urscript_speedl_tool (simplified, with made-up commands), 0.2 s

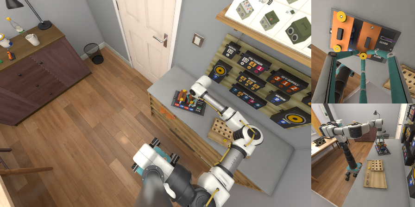R 301 951 430, 1 100 0, 84 -1 -55, 28, tips 0 -20 199, 17 10 199, -18 10 199. Base. Camera 1044, 0 92 40, 100 0 0

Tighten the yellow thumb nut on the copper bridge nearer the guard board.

speedl(in_tool([-0.006, 0.005, -0.042, 0.02, -0.02, 0.00]), a=5)
rq_move(215)
set_thumb([0.000, 0.000, 0.000])
set_index([0.000, 0.000, 0.000])
set_middle([0.000, 0.000, 0.000])
set_base([0.000, 0.000, 0.00])
